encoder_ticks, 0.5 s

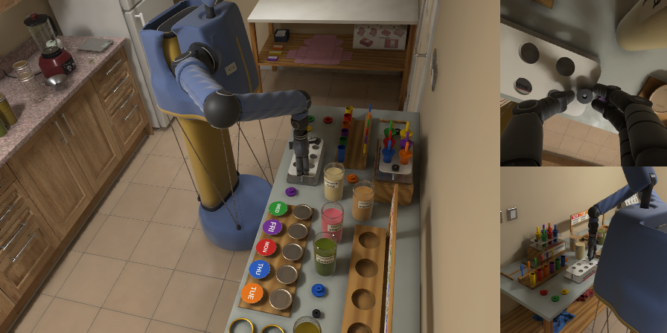R joints 111 41 -125 128 -64 -1 -130, 580 -210 90, -1 -1 -100, 54 -84 0, 30, tips 0 -27 176, 15 25 178, -15 25 178. Torso joints 698. Base. Camera 1220 -1433 1397, -44 59 -68, 85 51 -11
3307,2510,621,3510,1317,2042,570,30,0,-27,176,15,25,178,-15,25,178,698,0,0,2048

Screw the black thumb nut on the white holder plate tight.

3318,2509,607,3513,1332,2042,163,30,0,-27,176,15,25,178,-15,26,178,698,0,0,2048
